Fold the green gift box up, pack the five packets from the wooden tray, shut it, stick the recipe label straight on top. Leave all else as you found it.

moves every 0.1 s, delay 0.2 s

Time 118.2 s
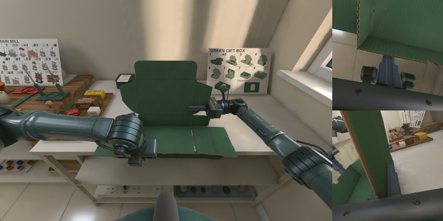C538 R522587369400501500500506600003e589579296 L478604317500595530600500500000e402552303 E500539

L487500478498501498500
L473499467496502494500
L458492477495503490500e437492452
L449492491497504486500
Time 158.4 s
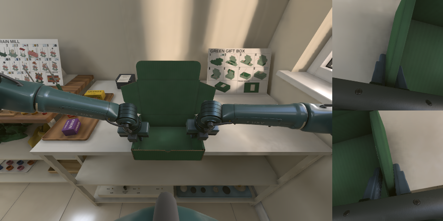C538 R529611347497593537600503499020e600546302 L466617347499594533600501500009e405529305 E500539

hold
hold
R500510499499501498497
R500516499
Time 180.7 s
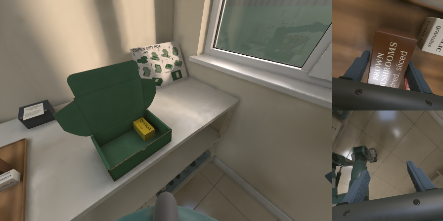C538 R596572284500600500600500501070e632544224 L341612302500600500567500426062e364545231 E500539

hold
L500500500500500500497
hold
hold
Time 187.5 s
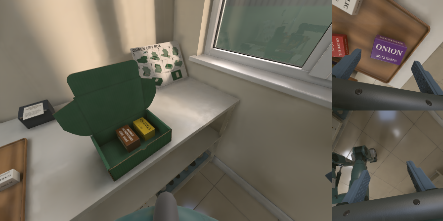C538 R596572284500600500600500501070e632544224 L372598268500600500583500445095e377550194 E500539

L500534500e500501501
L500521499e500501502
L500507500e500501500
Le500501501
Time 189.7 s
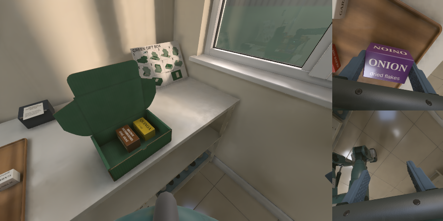C538 R596572284500600500600500501070e632544224 L372608268500600500579500439074e377550194 E500539

L541477530499504500500e478494538
L547485533500504500500e477491548
L550489535500503500500e478489557
L550488535500503500500
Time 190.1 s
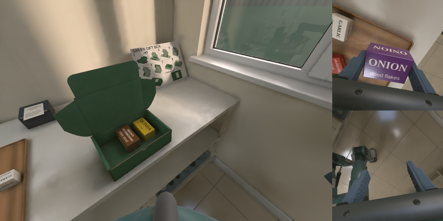C538 R596572284500600500600500501070e632544224 L386595278500600500577500436074e372549203 E500539

L549489536500504499500
L549491536500504499500
L548493538500504499500
L546496540501504500500
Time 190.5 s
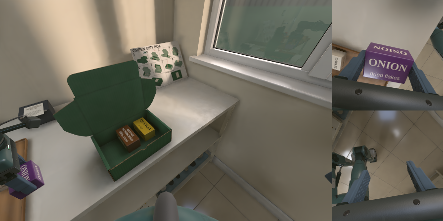C538 R596572284500600500600500501070e632544224 L410589295500600500573500431074e363540237 E500539

L545498542501504500500
L545500543500504499500e524483566
L545500544500504499500
L542503542501503500500
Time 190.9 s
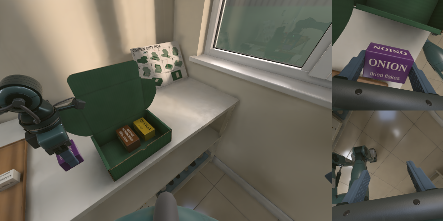C538 R596572284500600500600500501070e632544224 L427588311500600500569500428074e367535261 E500539

L533519532501503500500
L521536521
L509547511501501499500
L502549504
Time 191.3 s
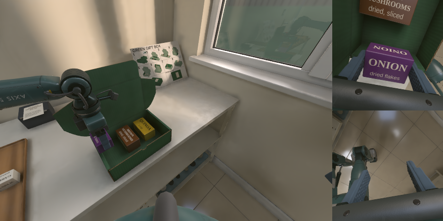C538 R596572284500600500600500501070e632544224 L443596327499600499566500425074e381533286 E500539

L499541500
L498531499500500500510
L499516500
L499506500
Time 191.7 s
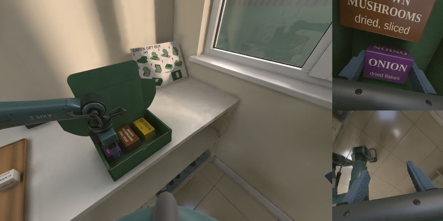C538 R596572284500600500600500501070e632544224 L444612328500600500565500424074e383540288 E500539

hold
hold
hold
Re500501500 L500476501e498487497
L499453500e496477495
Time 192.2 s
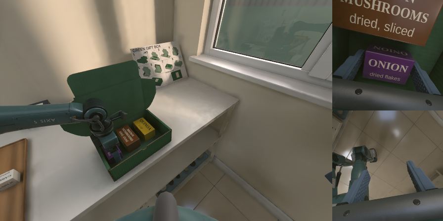C538 R596572284500600500600500501070e632544224 L444615328500600500565500424084e383542289 E500539

L498443497500499500500
L494448492500496500497
L480465477500487500500
L466482461499478500497
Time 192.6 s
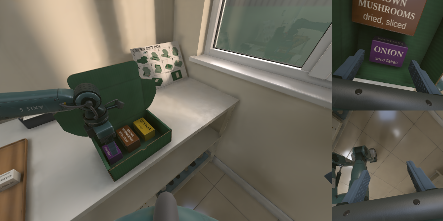C538 R596572284500600500600500501070e632544224 L443597327500600500566500425084e380533285 E500539

L459494453499473500500
L458499451498471500497
L457501452496470500500
L455502455495470499497
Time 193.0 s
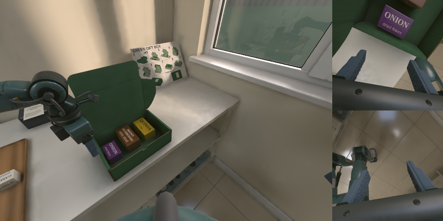C538 R596572284500600500600500501070e632544224 L431589314500600500584500446079e371534270 E500539

L448505466497469499500
L442508480499469501500
L438511496501469502500e503513454
L437512507502470503500e503511469
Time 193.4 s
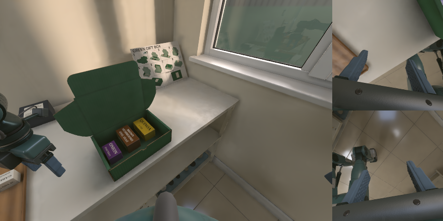C538 R596572284500600500600500501070e632544224 L409590294503600497600497493073e363541233 E500539

L437513512502471503500e503508484
L437513513501471502497
L437513513501472501500
L441512512500474501500
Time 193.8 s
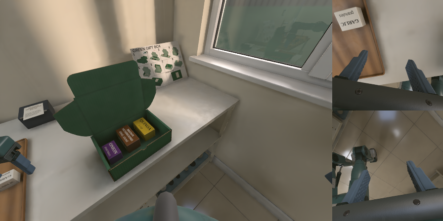C538 R596572284500600500600500501070e632544224 L386594296501600499595499531073e364544225 E500539

L462508508500483501500
hold
L498501501
hold
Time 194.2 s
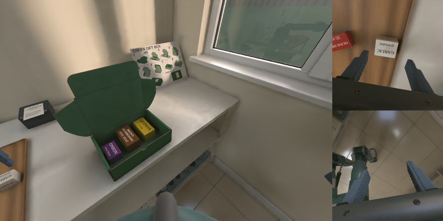C538 R596572284500600500600500501070e632544224 L363599300501600500578499562070e364544225 E500539

L500501500500500501500
L500500500
hold
hold
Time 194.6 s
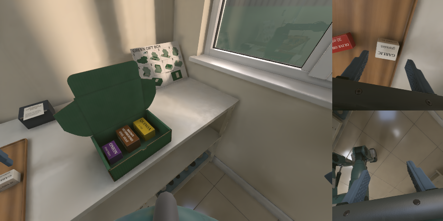C538 R596572284500600500600500501070e632544224 L363599300500600500578500562070e364544225 E500539

hold
L500517499500498500497
L501534498500497500500
L501540499
L500534500
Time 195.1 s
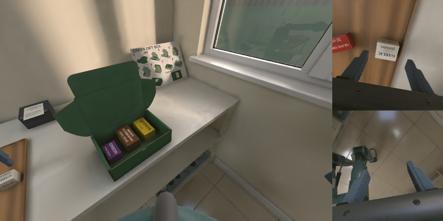C538 R596572284500600500600500501070e632544224 L363602300500600500578500563069e364544225 E500539

L500520500
hold
L500500500
L500500500500500500497
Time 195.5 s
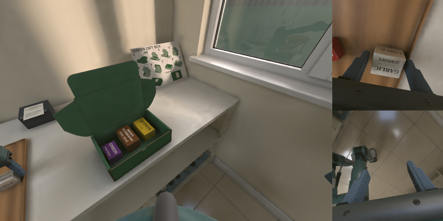C538 R596572284500600500600500501070e632544224 L363616299500600500577500564067e364543227 E500539

hold
L500500500500500500497
hold
L500500500500500500497
